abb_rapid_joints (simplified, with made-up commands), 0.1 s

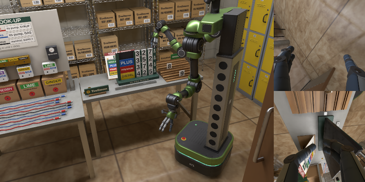R joints -3 45 96 -1 -106 -138, 685 -130 1026, 3 41 -91, -86 48 19, 18, tips 0 -18 146, 12 17 147, -12 17 146. L joints 90 -17 121 0 -107 -1, 86 562 693, 1 59 -81, -2 -81 -59, 126, tips 0 75 145, 12 -74 147, -12 -74 147. Torso joints 501. Base. Camera -593 1667 1760, 56 -66 -49, -78 -62 -6
T_ROB_R: MoveAbsJ [-3.4,44.8,96.0,-1.5,-105.9,-138.4], v10, fine, tool0;
T_ROB_R: g_MoveTo 17.8;
T_ROB_R: Set_thumb [0.0,-17.7,145.8];
T_ROB_R: Set_index [11.5,17.4,147.2];
T_ROB_R: Set_middle [-11.5,16.8,146.4];
T_ROB_L: MoveAbsJ [89.6,-17.2,120.6,0.2,-107.3,-0.8], v10, fine, tool0;
T_ROB_L: g_MoveTo 126.1;
T_ROB_L: Set_thumb [0.0,75.2,145.4];
T_ROB_L: Set_index [11.5,-74.1,146.5];
T_ROB_L: Set_middle [-11.5,-74.1,146.5];
Set_torso [500.8];
Set_base [0.0,0.0,0.0];

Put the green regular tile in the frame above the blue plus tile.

T_ROB_R: MoveAbsJ [4.7,38.4,103.1,3.9,-106.0,-143.4], v400, fine, tool0;
T_ROB_R: g_MoveTo 17.7;
T_ROB_R: Set_thumb [0.0,-17.8,145.8];
T_ROB_R: Set_index [11.5,17.5,147.2];
T_ROB_R: Set_middle [-11.5,17.2,146.3];
